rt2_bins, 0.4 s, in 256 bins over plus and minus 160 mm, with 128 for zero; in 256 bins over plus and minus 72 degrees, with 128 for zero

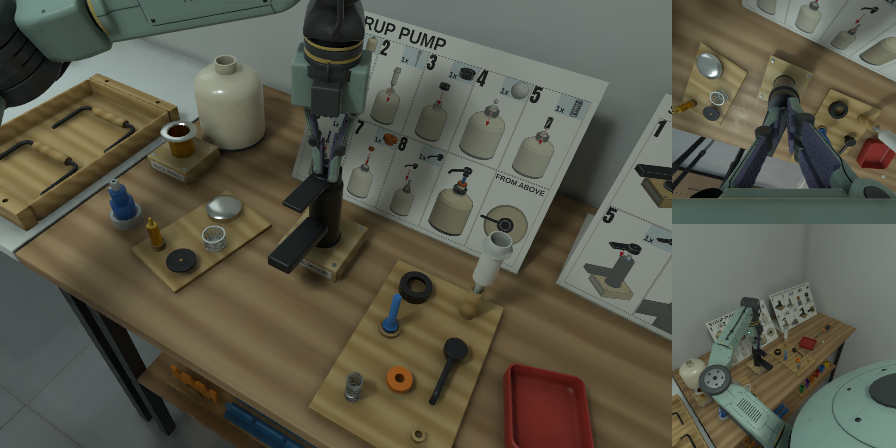R 776 -132 185, 0 0 -100, 50 -86 0, 8. Camera 384 -428 589, 56 39 -73, 62 -78 5

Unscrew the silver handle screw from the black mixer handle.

0 131 126 128 128 128 217 255
